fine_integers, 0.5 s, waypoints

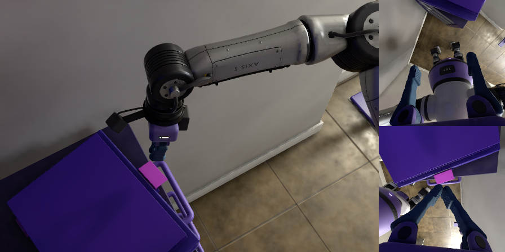R 540 -297 1112, 16 25 -95, 40 -90 -17, 0. L 376 -16 1238, 0 0 -100, 0 -100 0, 100. Camera 337 -34 1798, 20 -43 -88, -96 -28 -8
53999,-29738,111219,-28494,-5735,-3061,0,37617,-1602,123827,31406,17,6,10000

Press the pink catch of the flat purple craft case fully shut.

54197,-29740,105328,-28495,-5738,-3049,0,37636,-1626,123819,31409,16,4,10000
